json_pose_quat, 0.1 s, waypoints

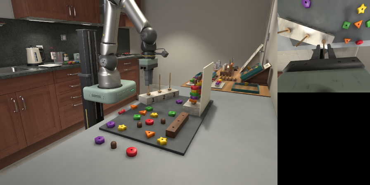R 383 -117 113, -1 0 -100, -3 -100 0, 24. Base. Camera 761 -892 314, -47 84 -28, 87 49 -2
{"arm": {"position": [0.383, -0.117, 0.113], "rotation": [0.001, -1.000, 0.014, 0.003], "gripper": 0.024}, "base": [0.000, 0.000, 0.000]}

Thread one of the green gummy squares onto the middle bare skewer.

{"arm": {"position": [0.392, -0.123, 0.198], "rotation": [0.000, -1.000, 0.014, -0.003]}, "base": [0.000, -0.001, 0.000]}
